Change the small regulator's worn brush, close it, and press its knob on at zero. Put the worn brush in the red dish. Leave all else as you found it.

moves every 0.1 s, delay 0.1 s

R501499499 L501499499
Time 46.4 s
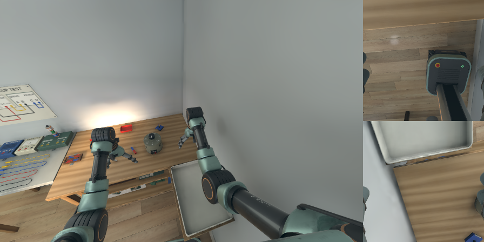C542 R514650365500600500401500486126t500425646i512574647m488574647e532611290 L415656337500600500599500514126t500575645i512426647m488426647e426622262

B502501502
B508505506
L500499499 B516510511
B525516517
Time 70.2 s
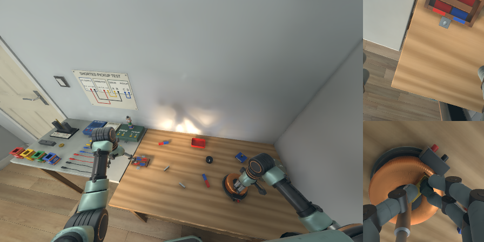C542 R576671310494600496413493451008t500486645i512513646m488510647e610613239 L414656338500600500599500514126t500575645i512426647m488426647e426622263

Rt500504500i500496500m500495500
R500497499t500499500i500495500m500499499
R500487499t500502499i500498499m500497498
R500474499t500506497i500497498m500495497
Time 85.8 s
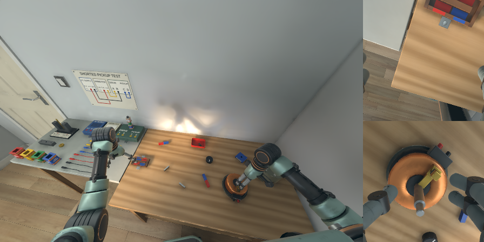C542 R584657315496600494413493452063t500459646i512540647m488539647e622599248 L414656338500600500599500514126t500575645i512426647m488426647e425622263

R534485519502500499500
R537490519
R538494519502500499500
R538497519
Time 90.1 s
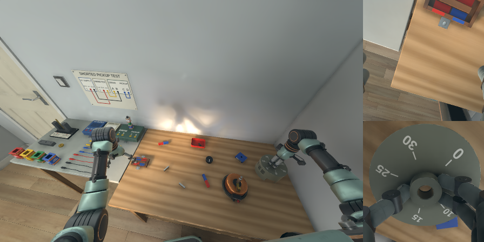C542 R634659341500600500412500452029t500477645i512524646m488523646e623593261 L414656337500600500599500514126t500575645i512426647m488426647e425622262

R462451498
R457454496
R455459493
R453462491
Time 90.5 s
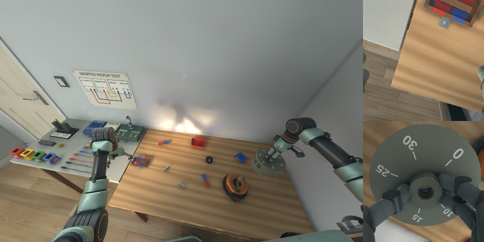C542 R618641340501600500412501452029t500478645i512524646m488523646e627585260 L414656337500600500599500514126t500575645i512426647m488426647e425622262

R453466487
R451469484500499501500
R450476478
R449484474
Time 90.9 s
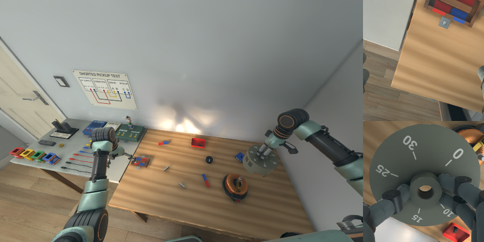C542 R598629334500600500413500451029t500478645i512524646m488523646e628583261 L414656337500600500599500514126t500575645i512426647m488426647e425622262

R453494471
R458502470
R467507473
R477507479
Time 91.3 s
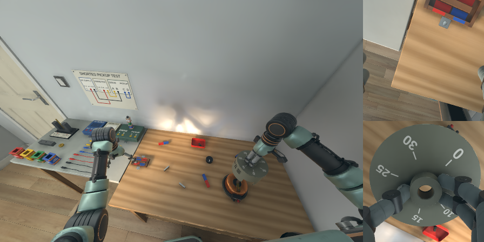C542 R582630323500600500413500451029t500478645i512524646m488523646e625590259 L414656337500600500599500514126t500575645i512426647m488426647e425622262

R487504488
hold
hold
hold
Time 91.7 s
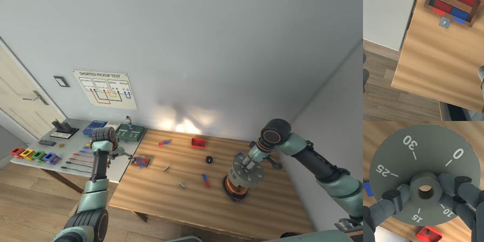C542 R578632320500600500413500451029t500478645i512524646m488523646e623594258 L414656337500600500599500514126t500575645i512426647m488426647e425622262

R500497498
hold
R500505498500499500500
R500519498
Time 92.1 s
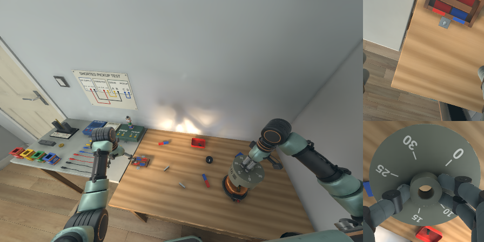C542 R578633320500600500413500451029t500478645i512524646m488523646e623594258 L414656337500600500599500514126t500575645i512426647m488426647e425622263

R500532498500499501500
R500540498
R500540498
R499533498
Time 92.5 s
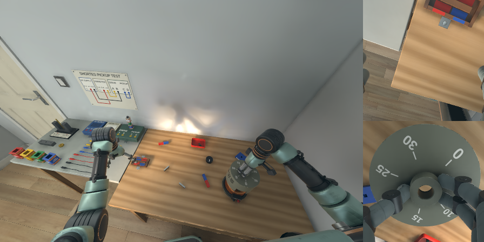C542 R579648320499600499413499450029t500478645i512524646m488523646e617604252 L414656337500600500599500514126t500575645i512426647m488426647e425622262

R499525499
R499518499
R499515499
R499514499
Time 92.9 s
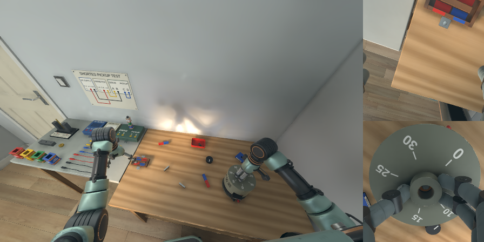C542 R579658320499600499413499450029t500478645i512524646m488523646e611611248 L414656337500600500599500514126t500575645i512426647m488426647e425622263

R500513499
R500513499
R499510498
R499505499
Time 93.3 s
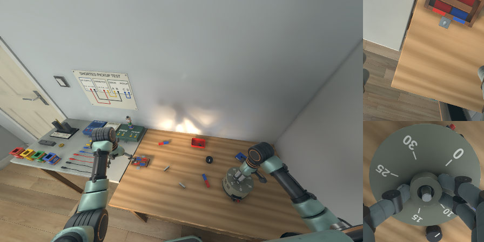C542 R579664320499600499413499450029t500478645i512524646m488523646e607614246 L414656337500600500599500514126t500575645i512426647m488426647e425622263

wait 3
Rt500516495i500486496m500487496
Rt500499500i500499500m500499500
R500498499t500499500i500501500m500501500
Rt500498500i500503500m500503500
Rt500497500i500504500m500503500
R500496499t500492500i500508500m500508500
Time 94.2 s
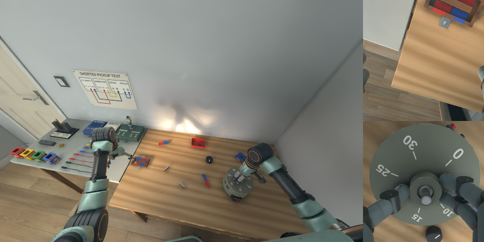C542 R579664320499600500413499450037t500474645i512528647m488527647e607615246 L414656338500600500599500514126t500575645i512426647m488426647e426622263

R500487498t500483500i500515500m500515500
R499479499t500483500i500515500m500516500
R495480506
R489488513
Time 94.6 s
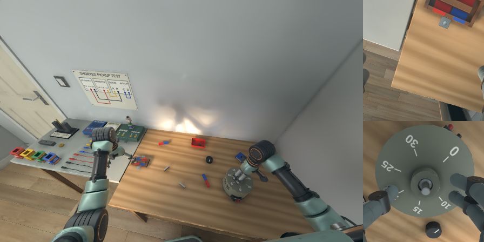C542 R578658321499600500413499450067t500457645i512542647m488542647e609613249 L414656338500600500599500514126t500575645i512426647m488426647e425622263

R484498521
R480506527
R476511532 L499499499
R473515535500500499500
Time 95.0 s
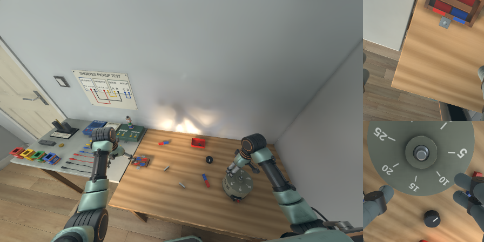C542 R570660332499600499413498450071t500456645i512544647m488544647e591623258 L414656338500600500599500514126t500575645i512426647m488426647e426622263

R472518536
R472520536501501499500
R473520536
R474520536
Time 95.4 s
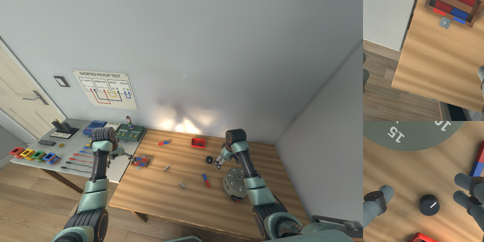C542 R559668347499600499413499451071t500456645i512544647m488544647e570626270 L414656337500600500599500514126t500575645i512426647m488426647e426622262

R476519533
R478518530
R481515525
R485511520
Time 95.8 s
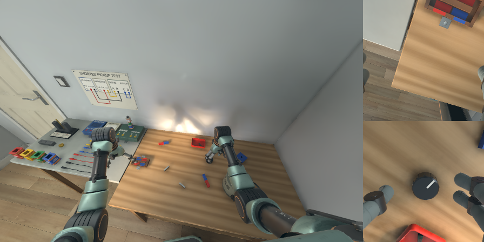C542 R550676360500600499413499451071t500456645i512544647m488544647e559622281 L415656337500600500599500514126t500575645i512426647m488426647e426622262

R492506511
R498501503
hold
R500498498501501500500
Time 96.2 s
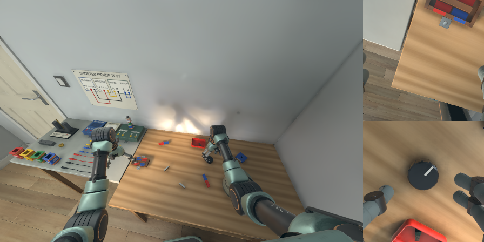C542 R548677363500600500413500451071t500456645i512544647m488544647e557621284 L415656337500600500599500514126t500575645i512426647m488426647e426622262

hold
R500499499
hold
hold
R501499499
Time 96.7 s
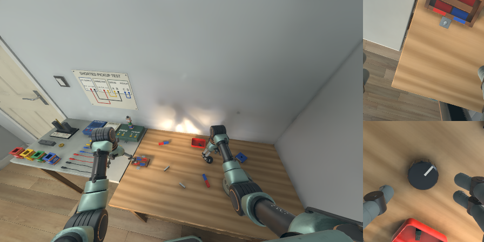C542 R548677363500600500413500451071t500456645i512544647m488544647e557621283 L414656337500600500599500514126t500575645i512426647m488426647e426622262

R502500499
hold
hold
hold
R500506499500499500500t500505500i500495500m500495500
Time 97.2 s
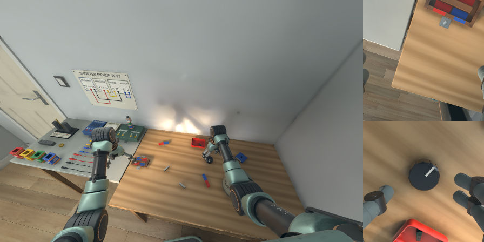C542 R548678363500600500413500451071t500456645i512544647m488544647e557621283 L414656337500600500599500514126t500575645i512426647m488426647e426622262

R500514500500498500500
R500519500500498500500t500505500m500495500
R501519500500498500500t500505500i500495500m500495500
R500518500t500505500i500495500m500495500
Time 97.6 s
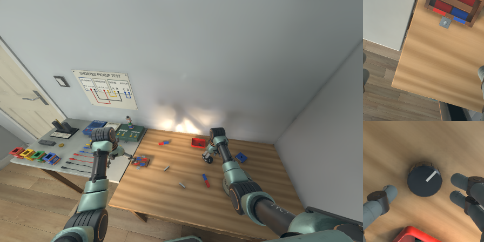C542 R548685363500600500414500449061t500461645i512539647m488539647e557620284 L414656337500600500599500514126t500575645i512426647m488426647e426622262

R500515499t500505500i500495500m500495500
R500511499t500505500i500495500m500495500
R500508498t500505500i500495500m500495500
R500503499t500505500i500495500m500495500
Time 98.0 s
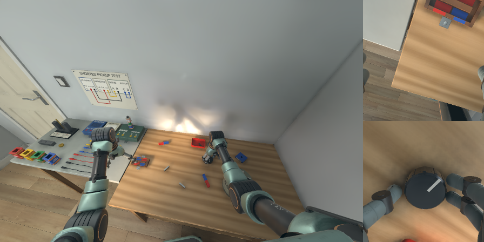C542 R548690364500600500414500449049t500467645i512533647m488533647e556620285 L414656337500600500599500514126t500575645i512426647m488426647e426622262

Rt500505500i500495500m500495500
Rt500505500i500494500m500495500
Rt500500499i500499500m500498500
Rt500515496i500488497m500488497
R500497499t500531487i500476492m500477492
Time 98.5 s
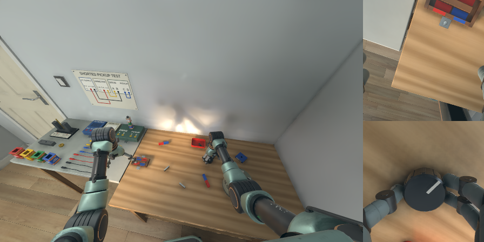C542 R548691364500600500414500449043t500469645i512530647m488530647e556620285 L414656337500600500599500514126t500575645i512426647m488426647e426622262

R500487499t500541479i500467487m500468487
R500476499
R500465498t500539480i500466487m500468488
R501459498
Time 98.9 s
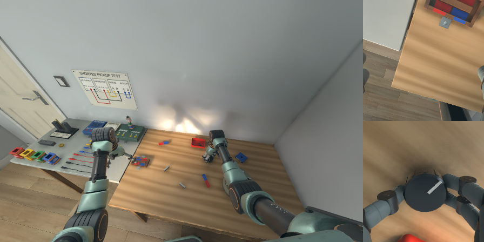C542 R548684363500600500414500449038t500473644i512529646m488528646e557621284 L414656337500600500599500514126t500575645i512426647m488426647e426622262

R503457495
R507456490
R515459479501500500500
R522462468503500500500
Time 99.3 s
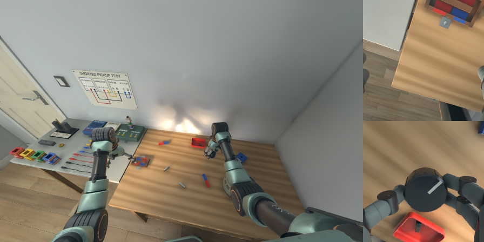C542 R551665359500600501414500449038t500473644i512529647m488528646e561622281 L415656337500600500599500514126t500575645i512426647m488426647e426622262

R528467459505501501500
R531472455506501502500
R533478454504501502500
R533481454502500502500
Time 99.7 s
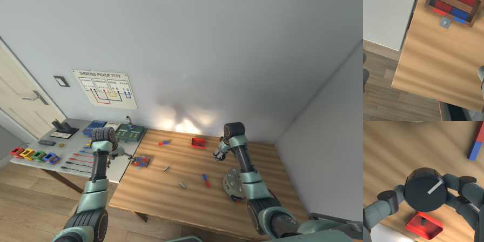C542 R561654345499600508414503450038t500473644i512529647m488528646e581625266 L414656337500600500599500514126t500575645i512426647m488426647e426622262

R532485455498500501500
R530488457495500500500
R526494462494501499500
R521501469494501498500
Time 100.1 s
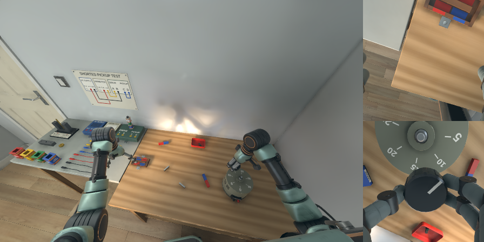C542 R574649327498600506414501450038t500473644i512529647m488528646e609612254 L414656337500600500599500514126t500575645i512426647m488426647e425622263

R513509480
R506514491497500499500
R501511497
R500505499
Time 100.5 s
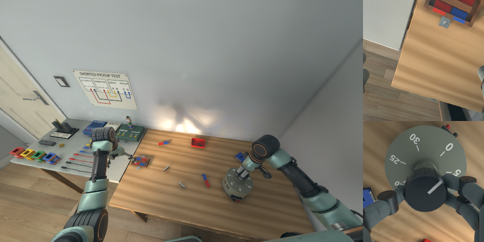C542 R579653320500600500413500450038t500473644i512529647m488528646e613609250 L414656338500600500599500514126t500575645i512426647m488426647e425622263

hold
hold
hold
hold
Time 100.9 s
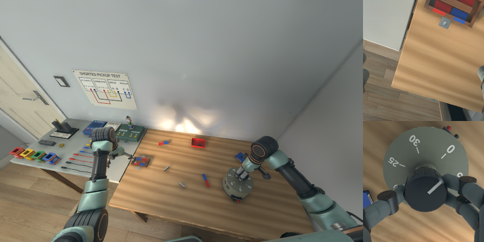C542 R579654320500600500413500450038t500473644i512529647m488528646e613609250 L414656337500600500599500514126t500575645i512426647m488426647e425622263

R499498499
hold
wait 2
R499501499499498501500
R498504499498497502500
